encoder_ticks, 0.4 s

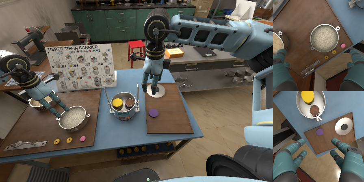R joints 115 46 -97 110 -72 97 -79, 423 -168 268, 0 -6 -100, 80 -60 4, 65, tips 19 -41 131, 19 41 131, -19 40 131, -19 -41 131. L joints 97 57 -94 96 -86 91 -99, 497 281 176, 0 0 -100, -74 -67 0, 112, tips 19 82 121, 19 -84 120, -19 -84 120, -19 84 120. Torso joints 663. Base. Head -15 48. Camera 129 -20 582, 64 -17 -75, -26 -97 0
3352,2574,946,3304,1228,3156,1147,65,19,-41,131,19,41,131,-19,40,131,-19,-41,131,3152,2698,973,3145,1069,3084,922,112,19,82,121,19,-84,120,-19,-84,120,-19,84,120,663,0,0,2048,1880,2595

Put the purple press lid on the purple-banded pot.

3260,2706,847,3413,1108,3030,1316,65,19,-41,131,19,41,131,-19,41,131,-19,-41,131,3152,2699,973,3145,1069,3084,922,112,19,84,119,19,-84,120,-19,-84,120,-19,84,120,663,0,0,2048,1880,2595
